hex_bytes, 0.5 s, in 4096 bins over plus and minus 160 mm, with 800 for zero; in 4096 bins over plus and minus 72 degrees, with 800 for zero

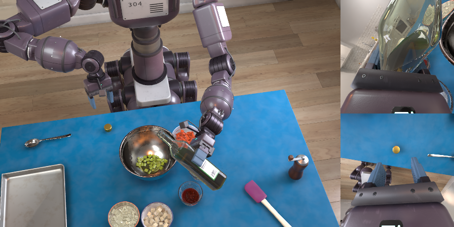R -294 1268 954, 7 94 -34, -86 -12 -49, 62. L 51 1254 670, -43 3 -90, -45 86 25, 61. Camera 1431, -2 82 58, 100 2 0

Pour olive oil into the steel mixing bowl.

80080080080080080056F82B87B7FD82380399973D
